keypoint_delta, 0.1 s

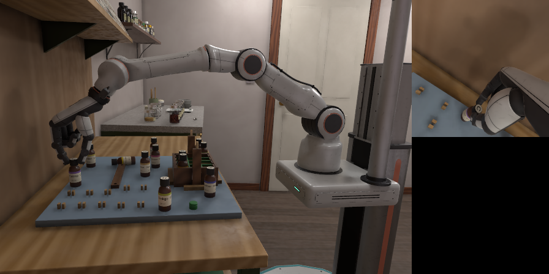R -395 258 864, 0 100 0, -99 0 -13, 10, tips 22 43 177, 22 85 179, 9 62 105, -14 57 94, -30 55 84. Base. Camera 365, 1 21 98, 100 -2 0

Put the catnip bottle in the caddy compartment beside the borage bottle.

R500497500490500499509501502t501515496i502486495m500499495r500500496l501500496 B500500500
